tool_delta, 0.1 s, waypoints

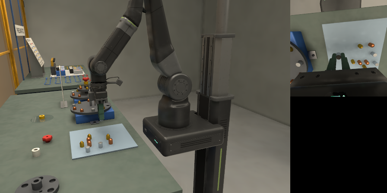R -196 340 900, 0 100 -1, 35 -1 -94, 14. Base. Camera 417, -1 27 96, 100 2 0

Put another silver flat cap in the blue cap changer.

R517453490501501500493 B500500500
